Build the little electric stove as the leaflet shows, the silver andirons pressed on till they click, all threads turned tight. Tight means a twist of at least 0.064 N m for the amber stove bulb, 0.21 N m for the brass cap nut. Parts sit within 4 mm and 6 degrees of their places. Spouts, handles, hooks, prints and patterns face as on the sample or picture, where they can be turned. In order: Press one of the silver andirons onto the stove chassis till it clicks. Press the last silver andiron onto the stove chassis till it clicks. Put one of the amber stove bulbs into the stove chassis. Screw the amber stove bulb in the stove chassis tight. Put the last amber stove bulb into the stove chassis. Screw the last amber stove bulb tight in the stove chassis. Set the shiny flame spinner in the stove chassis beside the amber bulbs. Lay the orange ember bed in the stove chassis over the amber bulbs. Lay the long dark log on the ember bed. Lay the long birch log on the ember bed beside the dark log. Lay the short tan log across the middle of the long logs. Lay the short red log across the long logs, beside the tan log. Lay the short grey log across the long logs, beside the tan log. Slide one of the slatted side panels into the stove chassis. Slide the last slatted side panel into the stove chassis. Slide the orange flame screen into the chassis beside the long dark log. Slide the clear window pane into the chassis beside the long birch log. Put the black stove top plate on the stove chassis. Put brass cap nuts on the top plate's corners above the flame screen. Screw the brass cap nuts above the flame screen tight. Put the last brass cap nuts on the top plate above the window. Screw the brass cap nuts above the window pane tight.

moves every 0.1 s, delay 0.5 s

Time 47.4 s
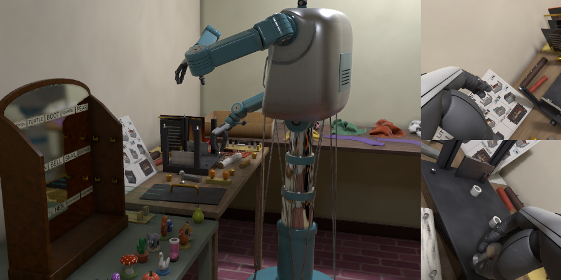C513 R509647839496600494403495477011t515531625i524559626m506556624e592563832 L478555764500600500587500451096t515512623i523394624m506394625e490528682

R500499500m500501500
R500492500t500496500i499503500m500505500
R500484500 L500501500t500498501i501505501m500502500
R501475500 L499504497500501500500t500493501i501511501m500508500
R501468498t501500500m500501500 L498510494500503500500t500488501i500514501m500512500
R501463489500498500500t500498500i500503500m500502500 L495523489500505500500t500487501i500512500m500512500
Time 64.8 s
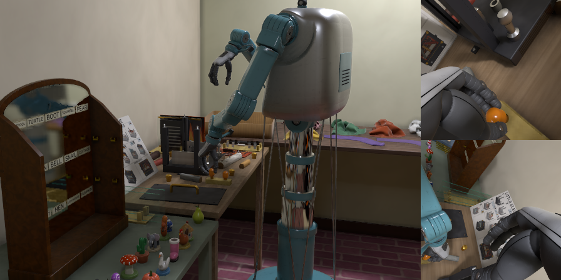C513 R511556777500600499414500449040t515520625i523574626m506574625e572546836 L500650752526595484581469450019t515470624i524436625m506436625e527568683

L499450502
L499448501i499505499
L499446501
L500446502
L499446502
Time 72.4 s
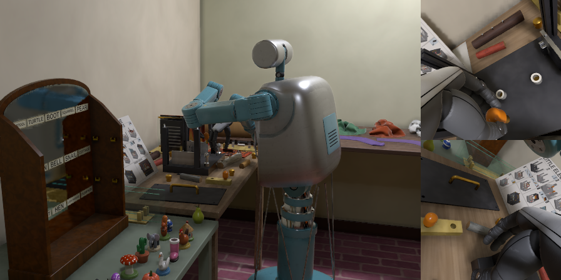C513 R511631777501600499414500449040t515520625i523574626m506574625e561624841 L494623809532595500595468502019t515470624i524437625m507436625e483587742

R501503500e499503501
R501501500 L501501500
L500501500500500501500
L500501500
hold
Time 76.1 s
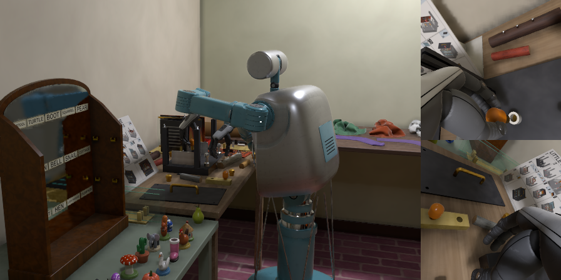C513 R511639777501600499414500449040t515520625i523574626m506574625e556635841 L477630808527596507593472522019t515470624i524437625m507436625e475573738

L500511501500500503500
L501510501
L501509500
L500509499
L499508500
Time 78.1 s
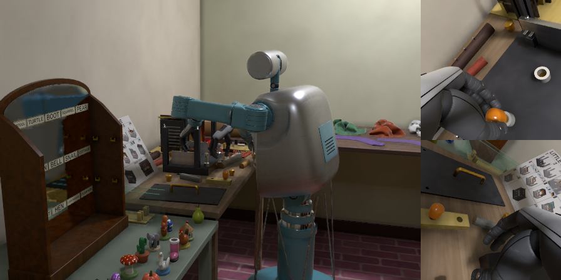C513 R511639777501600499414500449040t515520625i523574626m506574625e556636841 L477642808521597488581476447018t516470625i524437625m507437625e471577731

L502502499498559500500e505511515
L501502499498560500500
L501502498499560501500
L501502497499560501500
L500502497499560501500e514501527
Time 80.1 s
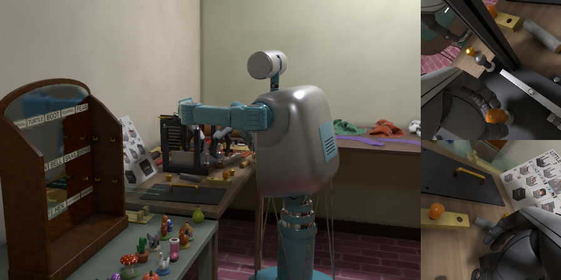C513 R511639777501600499414500449040t515520625i523574626m506574625e556636841 L477642808471595512413468537022t516473625i524436625m507435625e479586747

L498500502501441500500e490492480
L497500502501441500500
L497500501501441499500
L497500500500441499500e496485491
L497500500500441499500
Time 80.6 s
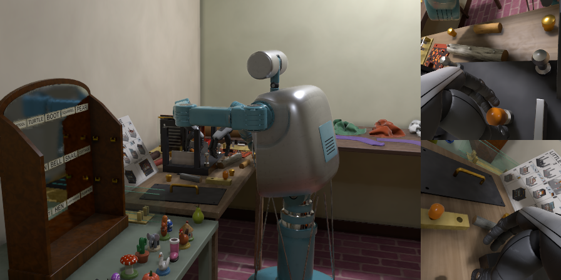C513 R511639777501600499414500449040t515520625i523574626m506574625e556635841 L477642809475595480425468443031t515476625i524430626m507431625e474586738

L497499500500441500500
L498499499500440500500e503489504
L498500498500440500500
L498501497500441500500e506491511
L499500497500441500500
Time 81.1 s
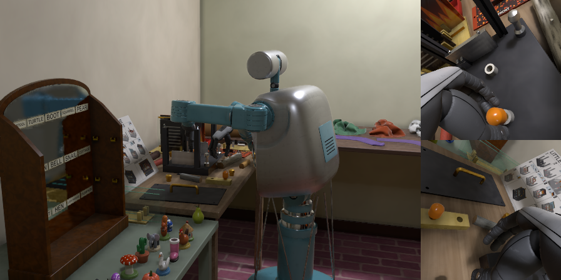C513 R511639777501600499414500449040t515520625i523574626m506574625e556636841 L476643809504595468512468406031t515477625i524430626m507431625e470581730

L499500497500443500500t500495500i500504500m500502501
L500500498500454500500t500493500i500506500m500504501
L500500499500467501500i500506499m500505500e506499511
L500500499500482501500t500499500i500507500m500506500
L500500500i500506500m500506500
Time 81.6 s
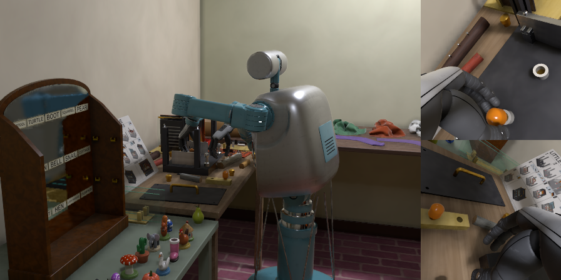C513 R511639777501600499414500449040t515520625i523574626m506574625e556636841 L476642808530595488588468465031t515477625i524430626m507431625e472576733

Lt501495498i499501499m500501499
Lt502488497i499502498m499502498
Lt502483496i499504498m499504498
Li499506498m499506498
L499500500500502500500
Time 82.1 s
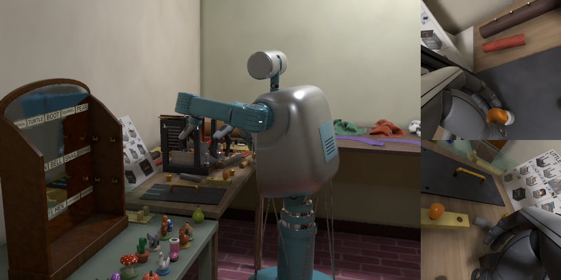C513 R511639777501600499414500449040t515520625i523574626m506574625e556636841 L476642808530595508592469522022t514473625i524437626m507436626e475575739

L499500501500510500500
L499500501500522500500
L499500502500538499500e494499488
L500500503500551499500
L501500503500558500500
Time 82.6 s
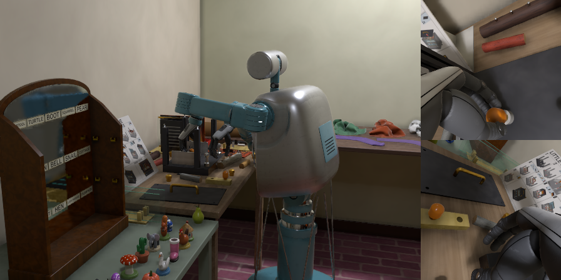C513 R511639777501600499414500449040t515520625i523574626m506574625e556636841 L476642808530595507592469522019t514470624i524436625m506436625e475575739

L501501503500559500500e493505485
L502500503500559500500
L502500502500559499500
L503500502500559499500e498511496
L503500501500559500500
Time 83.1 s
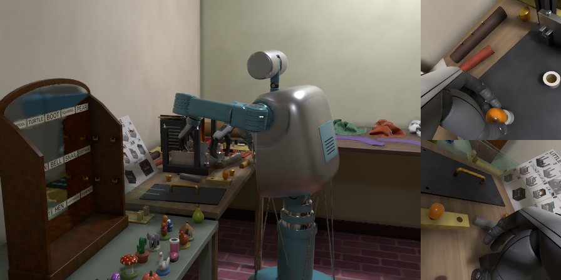C513 R511639777501600499414500449040t515520625i523574626m506574625e556636841 L476642808529595488588468465019t515471625i524436625m506437625e473575734

L503500500500559500500t500486496
L503500499500559500500
L503501499500560500500e506510515
L503501498500560500500
L502500498499559500500
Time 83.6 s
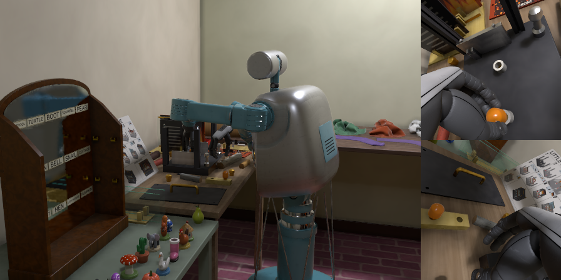C513 R511639777501600499414500449040t515520625i523574626m506574625e556636841 L477643809505595469513468406019t515471625i524436625m506437625e470580729

L502500497499559500500
L501501497499560500500t499487496i499507498e514500523
L501501497499560500500
L500500497499559501500
L499500497499557501500
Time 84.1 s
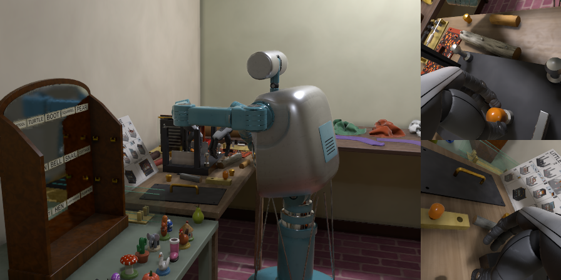C513 R511639777501600499414500449040t515520625i523574626m506574625e556636841 L477643808475595481425469442019t515470625i524436625m506437625e472586735

L499500497499547501500e506495510
L499500498499532501500t499490497i499505499m500504498
L500500500500507501500t500497499i500502499m500501499
L501500501500484500500t501500500i500499500m500499500
L501500502500463500500t501501500i500499500m500499500
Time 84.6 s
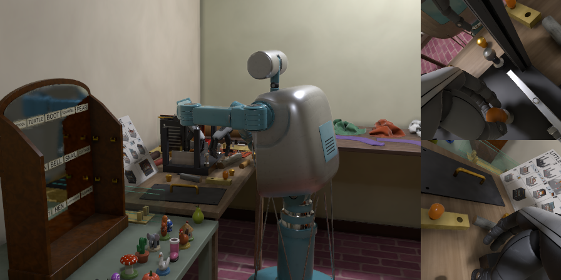C513 R511639777501600499414500449040t515520625i523574626m506574625e556635841 L477643808471595512412469536019t515470624i524436625m506437625e478587745

L501500502500449500500t500502500i500498500m500498500e492501489
L501500503500442500500t500502500i500497500m500498500
L500500503500441500500t500504500i500495500m500496500
L500501503500441500500e488499480
L499500503500441500500i499498500
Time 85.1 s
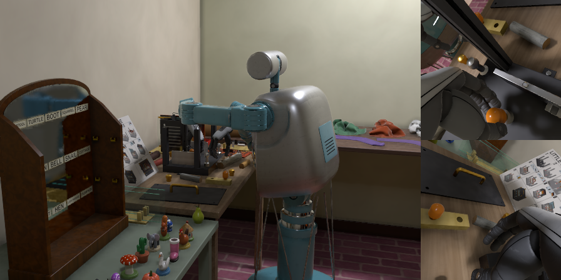C513 R511639777501600499414500449040t515520625i523574626m506574625e555636841 L477643808474595517421469553022t515472625i525435625m506435625e480586747

L498499502500441500500
L498500502500441499500e491492480
L497500502501441499500
L497500501501441500500m501500500
L497500500500441500500e497485491
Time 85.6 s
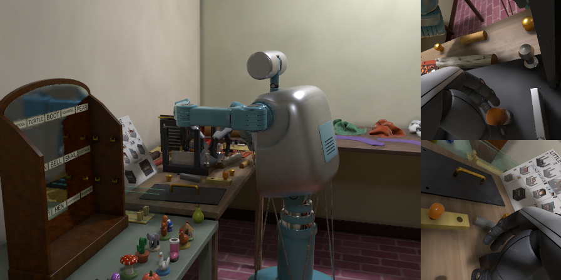C513 R511639777501600499414500449040t515520625i523574626m506574625e556636841 L477643809471595486414468460031t515476625i525430625m506431625e475587740

L497500500500441499500
L497500500500441499500
L497500499500441500500e503488505
L498499498500440501500
L498500497500440500500
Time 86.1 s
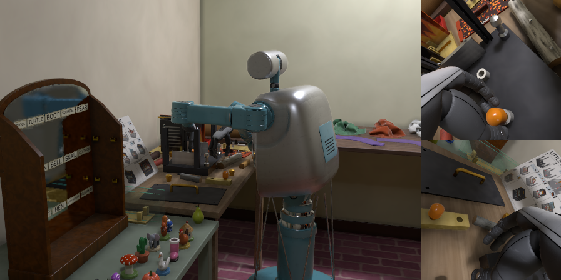C513 R511639777501600499414500449040t515520625i523574626m506574625e556636841 L477643809497595468493468405031t515476625i524430625m506431625e471583730

L499500497501441500500e507495515
L499500497500443500500t500496500i500502500m500503500
L500500498500454501500t500494500i500504500m500505500
L500500499500467500500
L500500499500483500500t500498500i500504500m500505500
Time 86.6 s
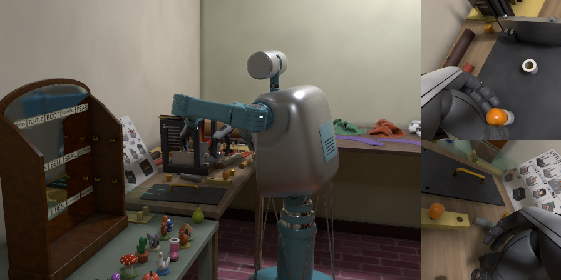C513 R511639777501600499414500449040t515520625i523574626m506574625e556636841 L476643808526595482579468447031t515476625i524430625m507431625e472576731

L500500500500494500500t501500500i500504500m500505500
Li500504500m499500500
Li500504500
Lt501498499i501500500m500502499
Lt501492498i500501499m500505499
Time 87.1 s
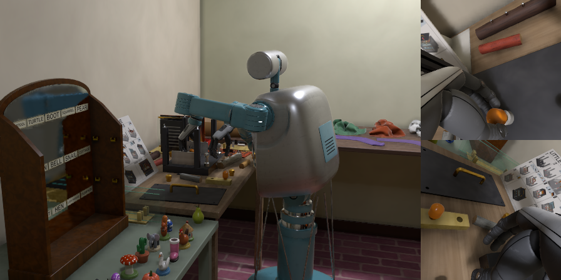C513 R511639777501600499414500449040t515520625i523574626m506574625e556636841 L476643808531595507593468520024t514473625i524433625m507435625e475575738

Lt501488497i499504498m500506498
L501500501
Li499504499
Lt502491498
Lt502489498i499505499m500506498
Lt502489497m500507498
Lt502487497i499506499
L500500501500506500500m500508497e500496499
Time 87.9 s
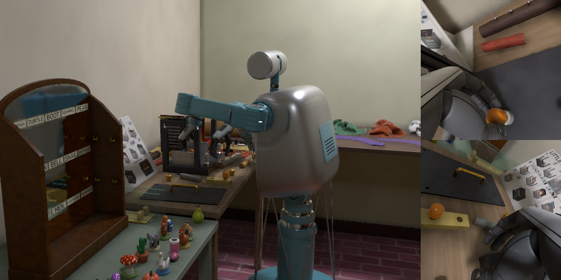C513 R511639777501600499414500449040t515520625i523574626m506574625e556636841 L476643808530595507592469522020t514471624i524437625m506437625e475576739

L500501502500516500500i499506498
L500501502500530500500
L501501503500545499500
L501500504500555499500e492501483
L502500504500559499500e493502485
L503500503500559500500e494505487
L503500503500559500500
L504501502500559500500
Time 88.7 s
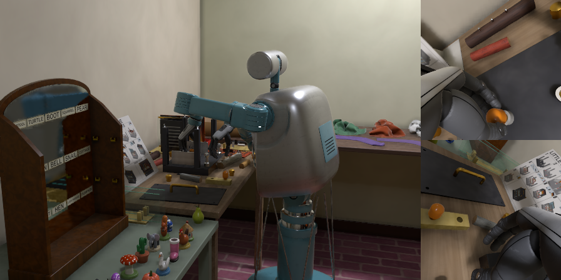C513 R511639777501600499414500449040t515520625i523574626m506574625e556636841 L476643808531595498595469493019t515471624i524437625m507437625e474575737

L504500501500559499500
L504500500500559499500e501512503
L504501500500559500500e503511508
L504501499500559500500e505512513
L503500498500560500500e507511517
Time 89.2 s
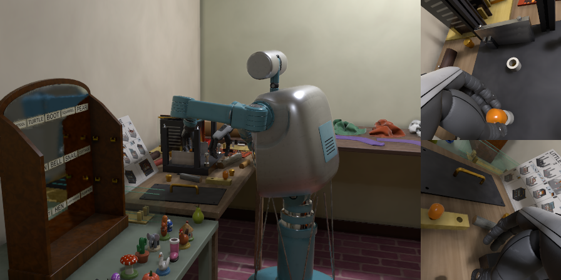C513 R511639777501600499414500449040t515520625i523574626m506574625e556636841 L476643809514595471542468415019t515472625i523437625m507437625e471577730

L503500497500560500500
L502500497500560501500
L501501497499559501500
L500500497499559501500e513499522
L499500496499559501500t499486496m499506498
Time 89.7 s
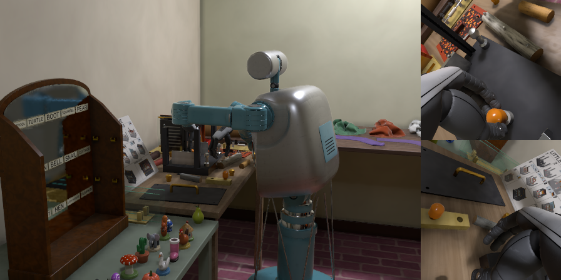C513 R511639777501600499414500449040t515520625i523574626m506574625e556636841 L477643809483595474447469421019t515472625i523437625m507438625e471584732

L499500496500559501500
L498500497500552501500e508495513
L498500499499540501500
L499500500t500493499i500503500m500503499
L500500501500496501500t500501500i500501500m500501500
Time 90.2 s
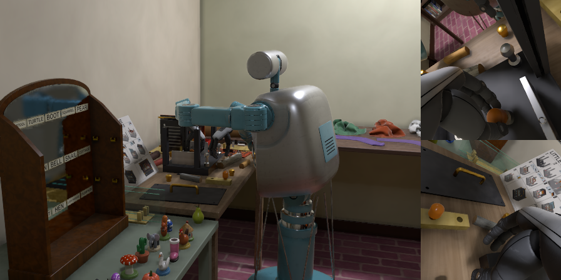C513 R511639777501600499414500449040t515520625i523574626m506574625e556636841 L477643808469595503405469508019t516472625i524437625m507438625e477587743

L500500502500473501500t500501500i500499500m500499500
L500501502500454501500t500502500m500498500
L500501503500444501500t500502500i500498500m500498500e490501487
L500500503500441500500t500503500i500497500m500497500
L499500503500441500500t500503500i500495500m500494500
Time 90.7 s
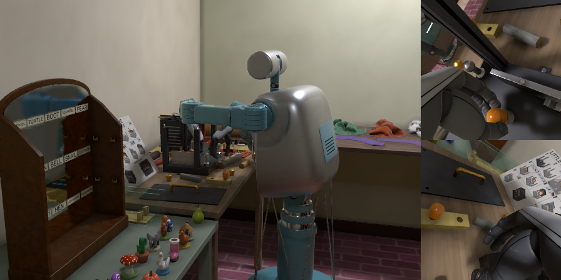C513 R511639777501600499414500449040t515520625i523574626m506574625e556636841 L477643808477595521430469564020t516472625i524436625m506438626e480586748

L499500503500441500500e488497479
L498500502500441500500t500501500i500498500
L497499502500441500500
L497500502501441499500e492490481
L497500502501441500500
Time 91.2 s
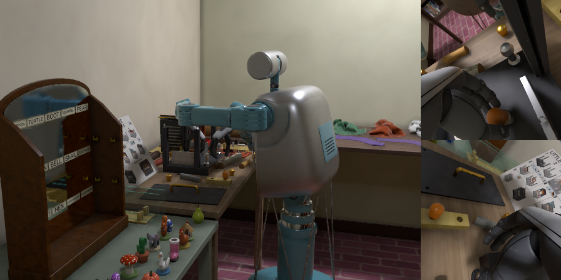C513 R511639777501600499414500449040t515520625i523574626m506574625e556636841 L477643809469595496406468488027t516475625i524433625m506434626e477587743

L498500500500441500500
L497501500500441499500
L496500500501441499500e500484499
L497499499501441500500
L498499498500441500500
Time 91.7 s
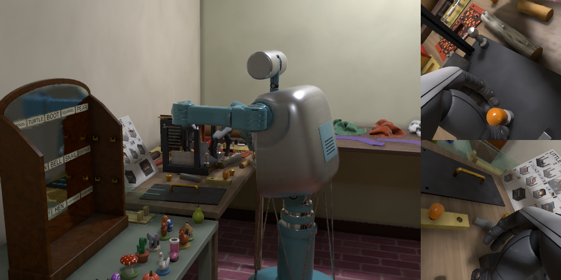C513 R511638777501600499414500449040t515520625i523574626m506574625e556636841 L477643809488595471464468412032t516477625i524430625m506430626e472584733

L498500498500441500500
L499500498500440500500e507494515
L500500497500440500500
L500500497500448500500t500493499i500504500m500506499
L499500498500461500500e507499513
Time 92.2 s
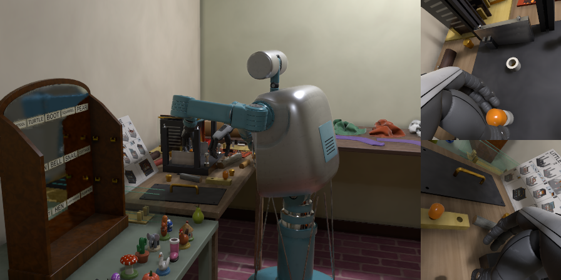C513 R511639777501600499414500449040t515520625i523574626m506574625e556636841 L477643809520595475558468425032t516477625i524430625m506430626e471577730

L500500499500475500500i500505500m500505500
Lt500501500i500505500m500505500
Li500505500m501500500
L500500500500500500500t500498500i499500500m500501499
Lt501492498i499501499m500502498
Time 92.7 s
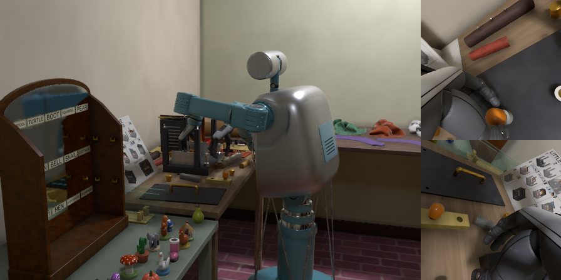C513 R511639777501600499414500449040t515520625i523574626m506574625e555636841 L476643808532595503595468508026t516474624i524432625m506433625e474575737

Lt501487497i499503499m500505498
L500500500500502500500t501491498m500504499
L500500501500511500500m500505499
L500500502500522500500
L500501502500538500500
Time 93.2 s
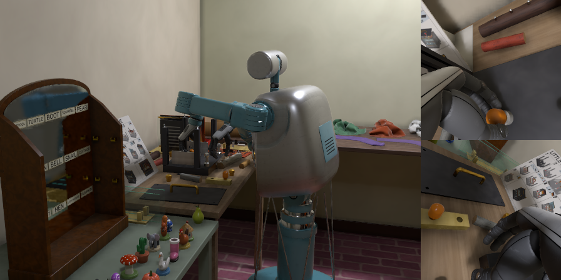C513 R511639777501600499414500449040t515520625i523574626m506574625e556636841 L476643808531595508592469522022t515473624i524436626m506435625e475574739

L500501503500551500500e492501484
L501500503500558500500t500491498
L502500503500559499500i500504499e493504486
L502501503500559499500
L503500502500559500500t501489497m500505498
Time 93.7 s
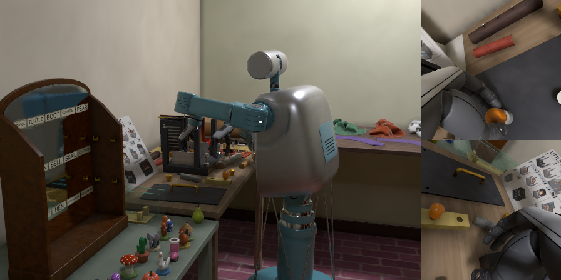C513 R511639777501600499414500449040t515520625i523574626m506574625e556636841 L476643808531595501595469502020t515471624i524436625m506436625e475575738

L503500501500559500500t501487496i499504498
L503501501500559500500e500512501
L503500500500559500500
L503500500500559500500
L503500499500559500500
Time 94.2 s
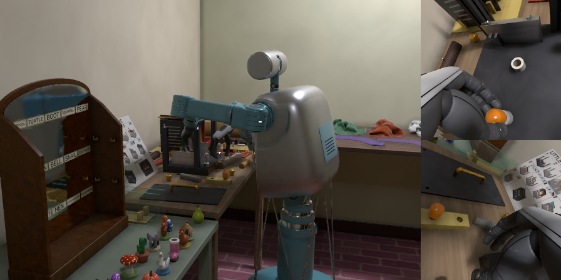C513 R511639777501600499414500449040t515520625i523574626m506574625e556636841 L477644809517595473550468420020t515472624i524437625m506436625e471577731

L503500499500560500500e509508519
L502500498499560500500
L502500498499560500500
L502500497499559500500
L501500497500559501500e512498521
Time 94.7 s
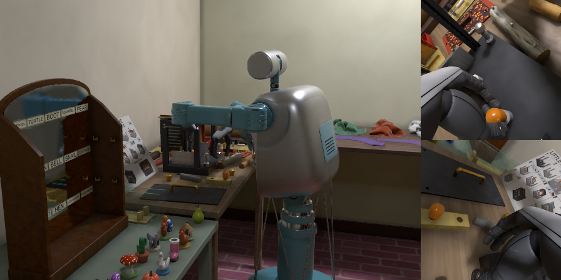C513 R511639777501600499414500449040t515520625i523574626m506574625e556636841 L477644809485595472455469416020t516471624i524437625m507436625e471584732

L500500497500560501500t498488497i499505499
L500500497499558501500
L500500498499547501500
L500500499499531501500t499491498i499504499m500504499
L500500500499507501500t500497500i500501500m500501500e502496503
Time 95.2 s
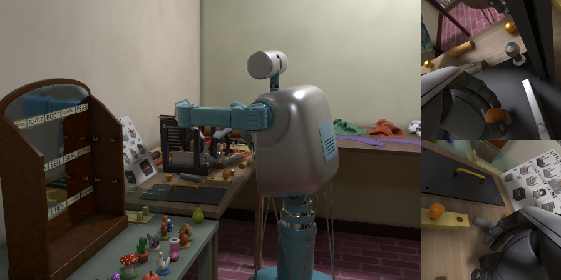C513 R511639777501600499414500449040t515520625i523574626m506574625e556635841 L477644808469595500405469497020t517471624i524436625m507436625e476588741

L501500501499484501500t500501500i500499500m500499500
L502500502499463501500i500498500m500499500
L501500503500449500500t500502500i500498500m500498500e492502490
L500500503500442500500t500502500i500498500m500497500
L500500503500441500500t501502500i500497500
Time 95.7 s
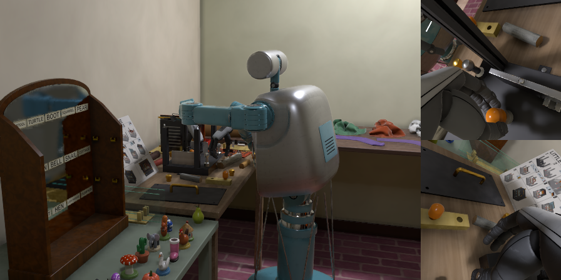C513 R511639777501600499414500449040t515520625i523574626m506574625e556635841 L477644808478595522431469565020t516471624i524436625m507436625e480587748

L500500503500441500500t500502500i500498500m500497500e488498480
L499500502500441500500
L498499502500441500500i500499500
L497500502500441499500t499501500e491491481
L497500502500441499500
